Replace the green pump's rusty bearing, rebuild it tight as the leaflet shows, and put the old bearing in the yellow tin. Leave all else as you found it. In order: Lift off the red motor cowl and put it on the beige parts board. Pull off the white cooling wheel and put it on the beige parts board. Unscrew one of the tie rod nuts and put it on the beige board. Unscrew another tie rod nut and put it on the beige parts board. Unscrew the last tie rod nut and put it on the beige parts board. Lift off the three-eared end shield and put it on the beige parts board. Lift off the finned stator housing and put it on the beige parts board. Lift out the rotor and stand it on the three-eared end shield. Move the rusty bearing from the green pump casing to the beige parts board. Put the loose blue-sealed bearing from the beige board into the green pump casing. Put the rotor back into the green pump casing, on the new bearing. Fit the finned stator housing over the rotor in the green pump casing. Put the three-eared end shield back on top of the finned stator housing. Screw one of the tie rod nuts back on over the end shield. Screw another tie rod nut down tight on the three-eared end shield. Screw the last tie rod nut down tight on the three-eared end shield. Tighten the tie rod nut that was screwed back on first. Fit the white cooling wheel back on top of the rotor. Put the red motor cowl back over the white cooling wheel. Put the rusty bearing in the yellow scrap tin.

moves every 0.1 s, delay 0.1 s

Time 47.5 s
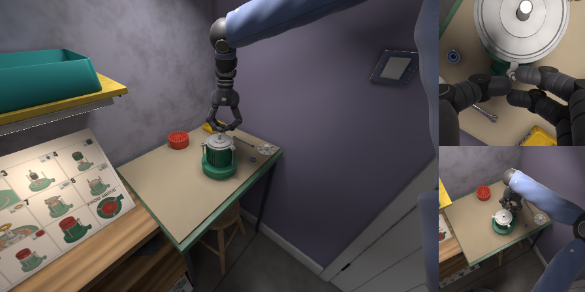C537 R504592405497599487400498506000t500489658i515512661m485504657e588471348 E492536

R496498497502448507500e487486492
R496498496502448506500e487486492
R497498496502447506500e487486491
R498498495502447506500e487486490
R498498495502448506500e487486489
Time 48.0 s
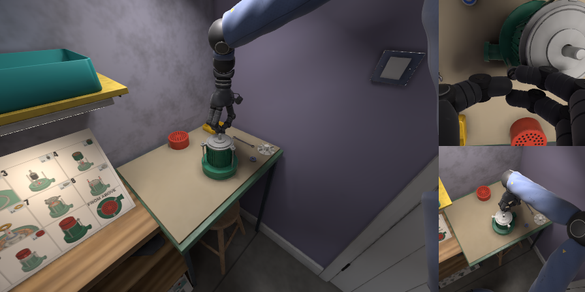C537 R503592405498599488440489421000t500489658i515513661m485503657e581462342 E492536

R499498495502448506500e486486489
R500498495501447506500e486486489
R501498495501448506500
R502498495501451506500t500507496i500489493m500498499e496494495
R503498496502452506500e502499499
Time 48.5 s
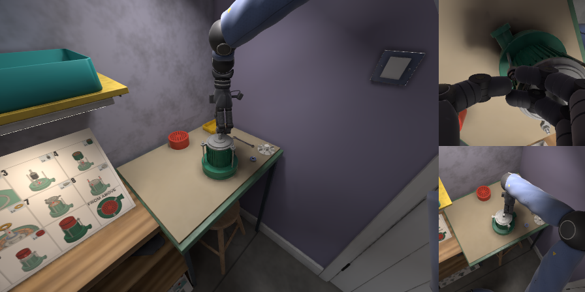C537 R502592403498599489534490406000t500489658i515513661m485503657e573454336 E492536

R503498497502452505500e504501501
R503498497502452505500e503502501
R504499498501453505500e503502501
R504499498501453505500e503502502
R504499499501453504500e503503503
